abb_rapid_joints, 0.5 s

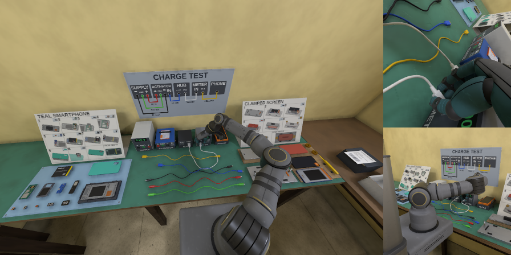R joints 52 82 82 82 -47 67 -74, 525 40 49, 6 0 -100, -5 100 -1, 12, tips 19 30 103, 20 56 107, 4 52 105. Torso joints 514. Base. Head -6 44. Camera 22 150 690, 71 -7 -70, -10 -99 0
MoveAbsJ [52.4,81.7,82.1,82.3,-46.5,66.8,-74.4], vmax, fine, tool0;
g_MoveTo 11.7;
Set_thumb [19.3,29.6,103.1];
Set_index [20.4,55.9,106.9];
Set_middle [4.4,51.9,105.3];
Set_torso [514.2];
Set_base [0.0,0.0,0.0];
Set_head [-5.8,44.1];

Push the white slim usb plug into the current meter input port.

MoveAbsJ [54.0,81.5,81.9,84.6,-46.6,64.5,-72.2], vmax, fine, tool0;
g_MoveTo 19.0;
Set_thumb [12.9,24.2,104.6];
Set_index [19.8,53.8,105.4];
Set_middle [5.3,53.9,105.3];
